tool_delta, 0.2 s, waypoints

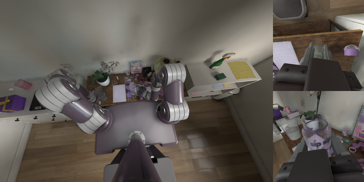R -32 800 358, -84 15 53, 53 -3 85, 66. L -378 875 229, 0 100 -1, -99 0 17, 26. Camera 1734, 0 93 37, 100 0 0

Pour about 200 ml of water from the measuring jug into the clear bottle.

R500500499500500500491 L502500479500497500474
